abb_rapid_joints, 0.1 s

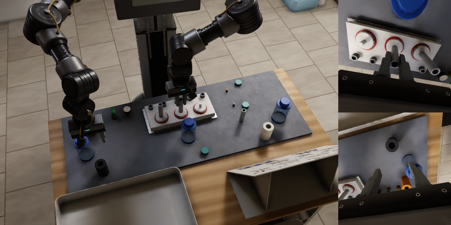R joints 103 24 -124 65 -68 23 -54, 642 -318 188, 0 0 -100, 10 -99 0, 63. L joints 96 1 -114 95 -66 4 9, 478 27 124, 0 0 -100, 10 -99 0, 18. Torso joints 838. Base. Camera 1305 -131 1200, -59 8 -81, 16 99 -3
T_ROB_R: MoveAbsJ [103.0,24.2,-124.2,65.1,-68.4,22.5,-54.1], vmax, fine, tool0;
T_ROB_R: g_MoveTo 62.5;
T_ROB_L: MoveAbsJ [96.2,1.5,-113.6,95.4,-66.1,4.1,9.3], vmax, fine, tool0;
T_ROB_L: g_MoveTo 18.1;
Set_torso [837.6];
Set_base [0.0,0.0,0.0];

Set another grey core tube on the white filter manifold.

T_ROB_R: MoveAbsJ [103.0,24.2,-124.2,65.1,-68.4,22.6,-54.2], vmax, fine, tool0;
T_ROB_L: MoveAbsJ [95.9,1.4,-113.8,95.2,-66.0,3.9,9.1], vmax, fine, tool0;
T_ROB_L: g_MoveTo 0.1;
